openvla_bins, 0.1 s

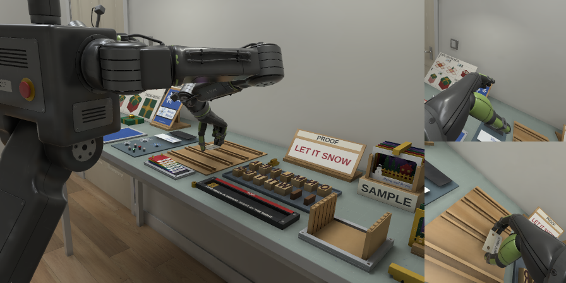R -5 13 1149, -2 95 31, 71 -20 67, 52, tips 15 12 124, 24 80 125, 7 80 125, -10 41 58, -21 41 52. L -263 -330 1220, 84 49 24, -7 53 -84, 96, tips 15 12 123, 21 -106 124, 4 -106 125, -13 -107 122, -28 -104 102. Base. Camera 1229, 4 -95 -30

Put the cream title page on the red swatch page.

110 129 123 128 128 128 99 128 128 128 128 128 128 128 128 128 128 128 128 128 128 128 128 128 128 128 128 128 255 128 128 128 128 128 128 128 128 128 128 128 128 128 128 128 128 128 128
